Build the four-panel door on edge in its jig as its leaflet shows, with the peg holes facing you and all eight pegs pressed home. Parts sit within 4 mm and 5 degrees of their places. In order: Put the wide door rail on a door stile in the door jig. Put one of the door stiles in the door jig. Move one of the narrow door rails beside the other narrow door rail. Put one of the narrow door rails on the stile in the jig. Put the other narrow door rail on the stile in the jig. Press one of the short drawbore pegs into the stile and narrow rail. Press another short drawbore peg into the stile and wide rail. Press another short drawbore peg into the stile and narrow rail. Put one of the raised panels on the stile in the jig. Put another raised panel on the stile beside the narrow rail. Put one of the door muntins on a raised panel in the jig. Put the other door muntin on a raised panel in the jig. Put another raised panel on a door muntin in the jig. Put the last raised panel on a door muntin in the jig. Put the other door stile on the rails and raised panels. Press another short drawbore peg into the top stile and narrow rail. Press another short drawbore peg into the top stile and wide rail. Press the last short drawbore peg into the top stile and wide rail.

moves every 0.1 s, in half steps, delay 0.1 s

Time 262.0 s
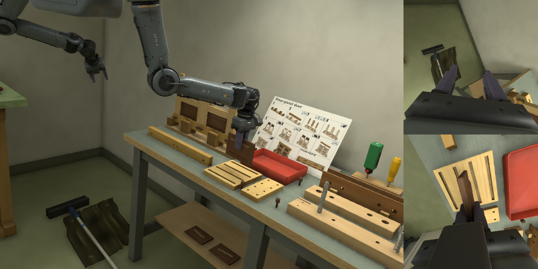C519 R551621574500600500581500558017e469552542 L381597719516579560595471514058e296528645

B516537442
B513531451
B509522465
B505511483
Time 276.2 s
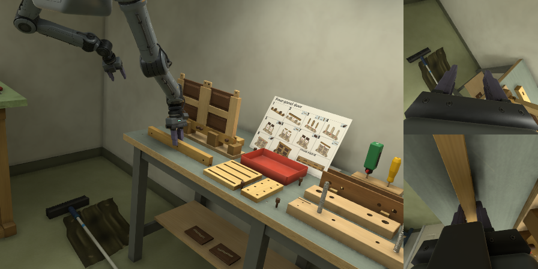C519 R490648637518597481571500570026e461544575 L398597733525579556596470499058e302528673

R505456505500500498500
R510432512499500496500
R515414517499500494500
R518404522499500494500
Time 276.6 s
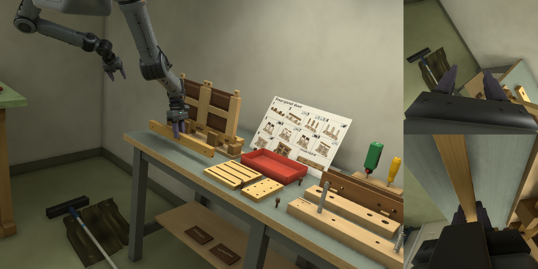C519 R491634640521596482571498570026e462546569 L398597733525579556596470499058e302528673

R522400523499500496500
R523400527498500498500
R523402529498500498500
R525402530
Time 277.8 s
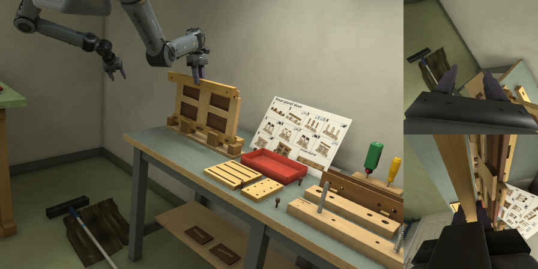C519 R510572662521596480572498570026e467533590 L398597733525579556596471499058e302528673

R541450551501500504500
R534470544
R524494532502500502500
R514510519
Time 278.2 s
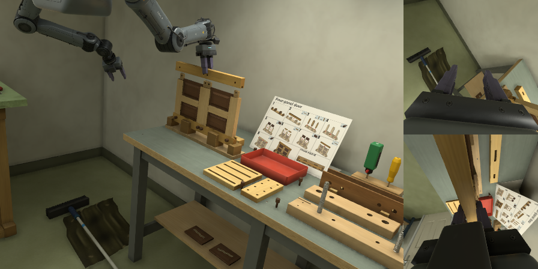C519 R517565671519596481572500570026e473522600 L398597733525579556596470499058e302528673

R506510509
hold
hold
hold
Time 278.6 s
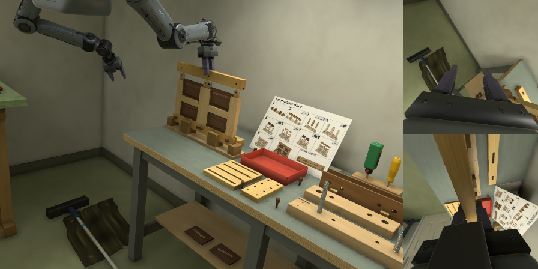C519 R518567672519596481572500570026e474520601 L398597733525579556596470499058e302528673

hold
R500502500
R500508500
R500510500500500502500
R500508500
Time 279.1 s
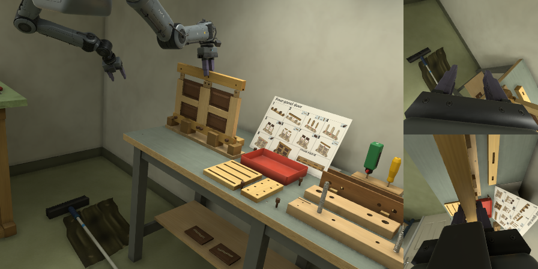C519 R518568672518597481572500570026e474520600 L398597733525579556596471499058e302528673

R500508500
R500510500
R500510500
R500508500
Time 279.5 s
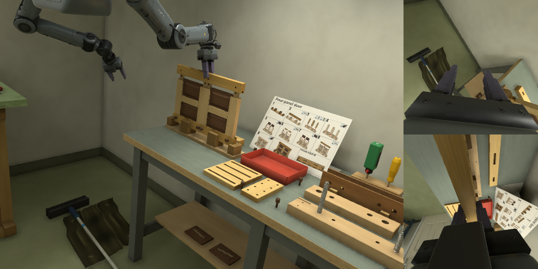C519 R518571672518597481572500570026e474521600 L398597733525579556596470499058e302528673

R500508500
R500510500
R500510500
R500510500
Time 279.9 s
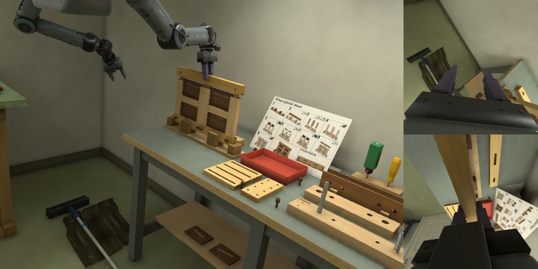C519 R518573672518597481572500570026e474521600 L398597733525579556596470499058e302528673

R500510500
R502508500
R502508500
R500508500
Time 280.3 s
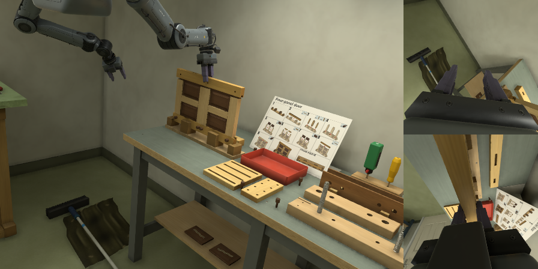C519 R518576672518597481572500570026e474521600 L398597733525579556596470499058e302528673

R500510500
R500510500
hold
hold
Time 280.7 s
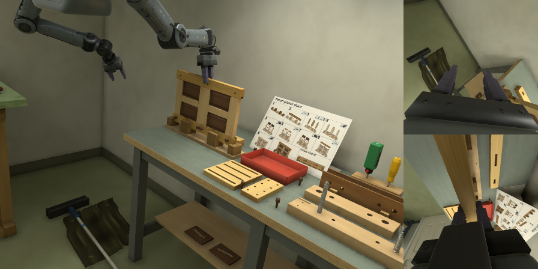C519 R518577672518597481572500570026e474520600 L398597733525579556596470499058e302528673

hold
R500504500500500500515
R500498500500500500512
R497482504
R494466507
R494454511
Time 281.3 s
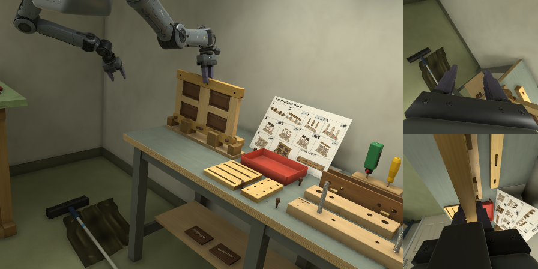C519 R518574673518597481572500570033e474520601 L398597733525579556596470499058e302528673

R491460502
R492464480498500500500
R496474452496500497500
R500494422497500495500
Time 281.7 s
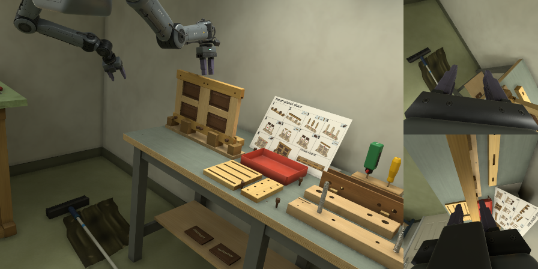C519 R516565671518596481572500570038e472524598 L398597733525579556596470499058e302528673

R504512403497500495500
R507524397497498493497e488570412
R509526398500498492500e496564399
R507530397497500493500e501552396
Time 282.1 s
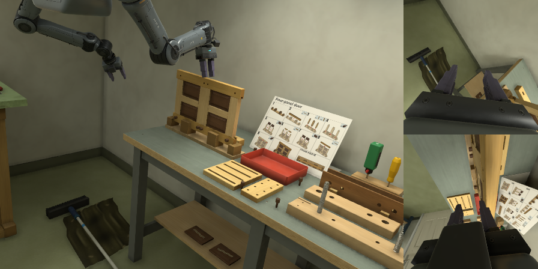C519 R517568650523595480571497571038e469540579 L398597733525579556596470499058e302528673

R507530397495500495500e502538402
R510534400493500496500e498528412
R514538401490502500500e496522422
R520544404490502500500e495516427
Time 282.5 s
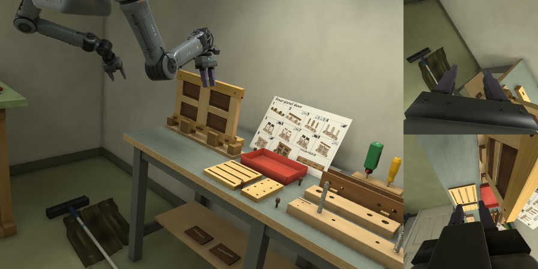C519 R519575627527594477571498571035e468547559 L398597733525579556596470499058e302528673

R525546409492502498500
R528550412495502497500
R530554414495500495500
R531556417495500495500
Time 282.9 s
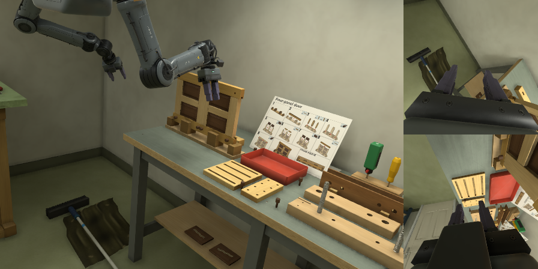C519 R524586607528592471572500570035e466549543 L398597733525579556596470499058e302528673

R535558419495500495500
R537560422495500495500
R538560424497500495500
R540562426497500495500
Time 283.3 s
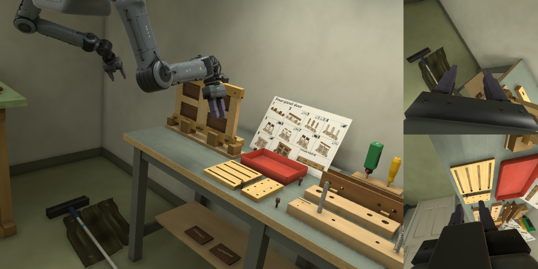C519 R532599589531589468572500570035e467547530 L398597733525579556596470499058e302528673

R539564428495500495500
R541564431
R543566431496500497500
R543566431495500495500
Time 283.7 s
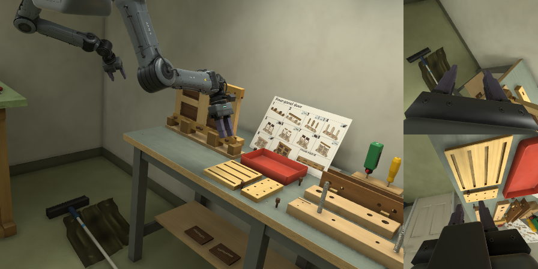C519 R541613573533588465572500570035e470544522 L398597733525579556596470499058e302528673

R542562435495498495500
R535554448497498495500
R526540462
R514520480
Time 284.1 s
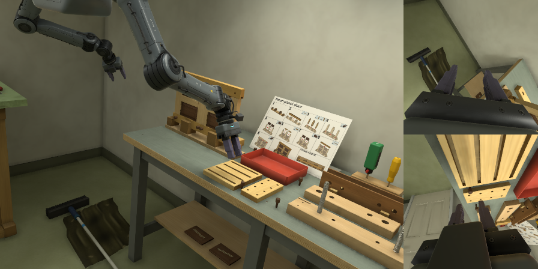C519 R549626560537585462571501570035e475540520 L398597733525579556596470499058e302528673

R504506493
hold
hold
R510524492
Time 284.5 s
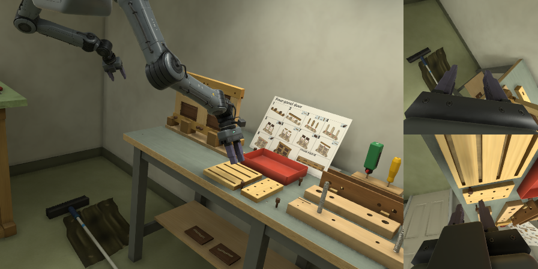C519 R550628558537585463571500570035e475540520 L398597733525579556596470499058e302528673

R520548482498502500500
R525554479
R523552478500500498500
R518544481
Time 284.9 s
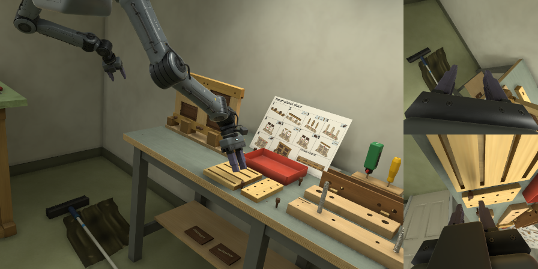C519 R555638554537585461572501569035e479540527 L398597733525579556596470499058e302528673

R515534485
R512526490
R508520491
R505510495
